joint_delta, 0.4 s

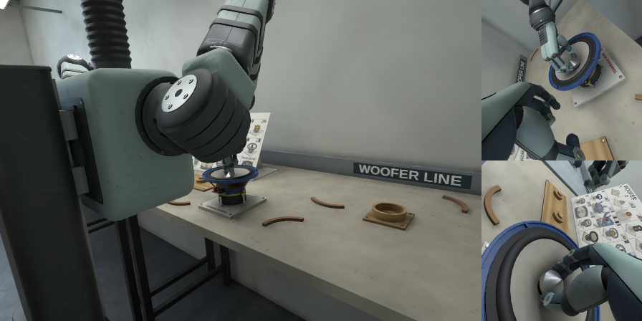R joints 138 -12 36 113 -2 10 -29, 414 104 103, 2 2 -100, 53 85 3, 29, tips 12 18 104, 20 59 105, 5 58 105, -8 36 47. L joints 165 61 9 116 32 -37 -105, 412 289 171, 1 0 -100, -34 94 0, 27, tips 13 -12 91, 13 -66 92, 5 -37 62, -9 -34 55. Torso joints 742. Base. Camera -172 -507 351, 70 67 -23, 68 -73 -7

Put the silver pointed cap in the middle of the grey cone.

R500501499501499499498501t500499500i500501500m500501500r500500500 L500500500500500500500501t500500500i500500500m500500500r500500500 B500500500
